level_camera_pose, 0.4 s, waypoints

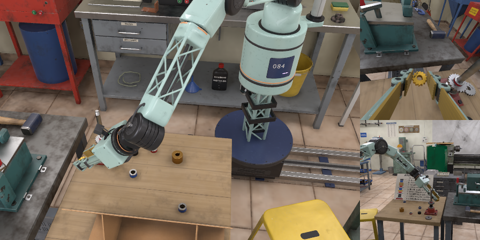R -324 883 763, -67 68 30, 41 0 91, 44. Base. Camera 994, 0 68 74, 100 0 0
R419721441433568530541500591044 B500500500

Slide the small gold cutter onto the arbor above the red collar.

R418694445427568497495499600034
